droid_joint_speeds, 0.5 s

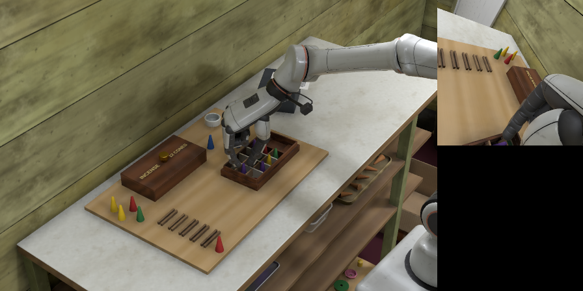R joints -2 -1 115 27 55 -88, 556 144 71, 2 3 -100, 62 79 4, 3, tips 21 49 176, 23 84 178, 9 64 93, -14 58 82, -32 59 74. Torso joints 304. Camera -393 1241 1182, 55 -59 -59, -74 -68 -2

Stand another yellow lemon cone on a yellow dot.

[-0.26, 0.14, -0.33, -0.19, 0.03, 0.36, 0.96, 0.000, -0.002, 0.000, -0.001, 0.002, 0.000, -0.001, -0.005, 0.018, 0.000, 0.001, 0.009, 0.003, -0.003, 0.012, 0.000]
